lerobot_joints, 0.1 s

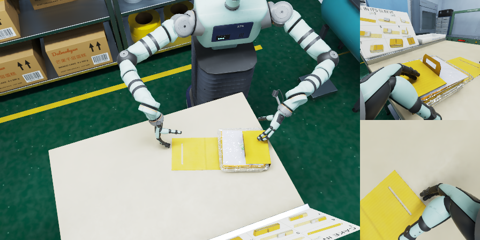R joints 51 77 -33 90 116 -83 139, 581 -339 50, 25 80 -54, 15 -58 -80, 81, tips 13 -11 103, 18 89 104, 4 88 105. L joints 69 52 -52 96 90 -45 63, 593 39 72, -16 -69 -71, -97 25 -2, 81, tips 13 11 103, 18 -89 104, 4 -90 105. Torso joints 165. Base. Camera 1300 -356 1335, -53 4 -84, 12 99 -3
{"right_j1.pos": 51.0, "right_j2.pos": 76.6, "right_j3.pos": -33.4, "right_j4.pos": 90.4, "right_j5.pos": 115.7, "right_j6.pos": -83.4, "right_j7.pos": 139.0, "right_grip.pos": 100, "right_thumb_x.pos": 12.9, "right_thumb_y.pos": -10.7, "right_thumb_z.pos": 103.2, "right_index_x.pos": 18.2, "right_index_y.pos": 88.6, "right_index_z.pos": 104.2, "right_middle_x.pos": 3.7, "right_middle_y.pos": 87.7, "right_middle_z.pos": 105.4, "left_j1.pos": 68.7, "left_j2.pos": 51.8, "left_j3.pos": -51.7, "left_j4.pos": 95.6, "left_j5.pos": 90.0, "left_j6.pos": -44.7, "left_j7.pos": 63.4, "left_grip.pos": 100, "left_thumb_x.pos": 12.8, "left_thumb_y.pos": 11.0, "left_thumb_z.pos": 103.0, "left_index_x.pos": 17.5, "left_index_y.pos": -88.7, "left_index_z.pos": 104.0, "left_middle_x.pos": 3.6, "left_middle_y.pos": -89.7, "left_middle_z.pos": 105.3, "t1.pos": 165.1, "forward.pos": 0.0, "left.pos": 0.0, "turn_left.pos": 0.0}

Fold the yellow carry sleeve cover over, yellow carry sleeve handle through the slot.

{"right_j1.pos": 51.7, "right_j2.pos": 75.8, "right_j3.pos": -34.0, "right_j4.pos": 90.9, "right_j5.pos": 114.9, "right_j6.pos": -83.3, "right_j7.pos": 140.3, "right_grip.pos": 100, "right_thumb_x.pos": 12.8, "right_thumb_y.pos": -10.8, "right_thumb_z.pos": 103.3, "right_index_x.pos": 18.1, "right_index_y.pos": 88.3, "right_index_z.pos": 104.2, "right_middle_x.pos": 3.3, "right_middle_y.pos": 89.8, "right_middle_z.pos": 105.2, "left_j1.pos": 68.9, "left_j2.pos": 51.5, "left_j3.pos": -52.1, "left_j4.pos": 94.9, "left_j5.pos": 91.1, "left_j6.pos": -45.4, "left_j7.pos": 63.4, "left_grip.pos": 100, "left_thumb_x.pos": 12.9, "left_thumb_y.pos": 10.9, "left_thumb_z.pos": 103.0, "left_index_x.pos": 17.4, "left_index_y.pos": -88.5, "left_index_z.pos": 103.8, "left_middle_x.pos": 0.4, "left_middle_y.pos": -84.7, "left_middle_z.pos": 106.7, "t1.pos": 164.7, "forward.pos": 0.0, "left.pos": 0.0, "turn_left.pos": 0.0}
